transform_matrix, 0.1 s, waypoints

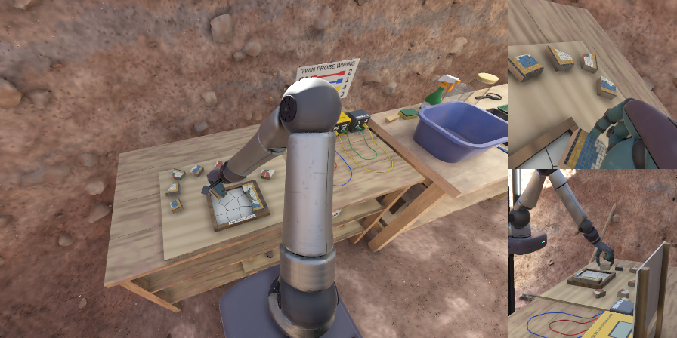R 531 95 90, 0 -1 -100, 91 41 -1, 30, tips 16 16 124, 15 77 125, 6 45 63, -10 42 56, -22 42 51. Base. Camera 16 127 784, 62 -23 -75, -34 -94 0
matrix: -0.409 0.912 -0.002 0.531 0.912 0.409 -0.007 0.095 -0.006 -0.005 -1.000 0.090; gripper: 0.030; thumb: 0.016 0.016 0.124; index: 0.015 0.077 0.125; middle: 0.006 0.045 0.063; ring: -0.010 0.042 0.056; little: -0.022 0.042 0.051
base: 0.000 0.000 0.000

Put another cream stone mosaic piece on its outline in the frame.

matrix: -0.737 0.676 0.001 0.492 0.676 0.737 0.000 0.083 -0.001 0.001 -1.000 0.090; gripper: 0.016; thumb: 0.016 0.036 0.121; index: 0.017 0.057 0.122; ring: -0.011 0.042 0.056
